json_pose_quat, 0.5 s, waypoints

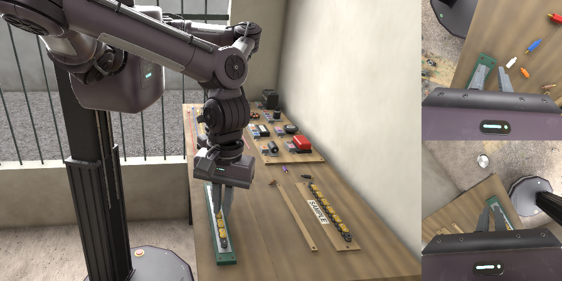R 423 -338 193, 0 0 -100, -100 9 0, 10. L 329 10 72, 0 0 -100, 74 67 0, 24. Base. Camera 514 -845 596, -21 88 -44, 97 24 2
{"right": {"position": [0.423, -0.338, 0.193], "rotation": [0.001, -0.675, 0.738, -0.001], "gripper": 0.010}, "left": {"position": [0.329, 0.010, 0.072], "rotation": [0.001, 0.404, 0.915, -0.001], "gripper": 0.024}, "base": [0.000, 0.000, 0.000]}

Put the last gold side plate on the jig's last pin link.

{"right": {"position": [0.424, -0.339, 0.192], "rotation": [0.001, -0.675, 0.738, 0.000]}, "left": {"position": [0.295, 0.146, 0.072], "rotation": [0.000, 0.178, 0.984, 0.000], "gripper": 0.037}}
